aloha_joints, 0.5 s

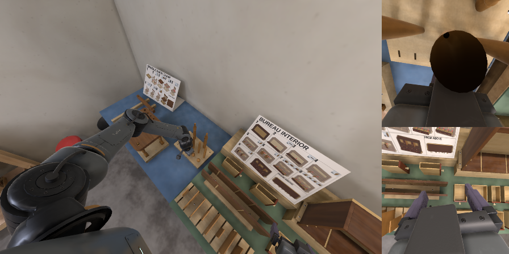R joints -18 1 2 140 -13 -86 -2, 409 -248 386, 60 -3 -80, 19 -97 18, 94. L joints 52 41 -101 66 -41 -14 112, 455 337 60, 9 0 -100, 1 -100 0, 14. Torso joints 577. Base. Head 46 57. Camera 209 50 997, 38 39 -84, 72 -69 0
[0.907, 0.707, -1.757, 1.146, -0.713, -0.240, 1.963, 0.15, -0.315, 0.020, 0.043, 2.451, -0.235, -1.493, -0.035, 1.00, 0.577, 0.000, 0.000, 0.000, 0.804, 0.995]

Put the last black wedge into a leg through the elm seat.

[0.888, 0.672, -1.758, 1.086, -0.698, -0.227, 1.947, 0.15, -0.315, 0.018, 0.044, 2.451, -0.234, -1.493, -0.037, 1.00, 0.577, 0.000, 0.000, 0.000, 0.806, 0.995]
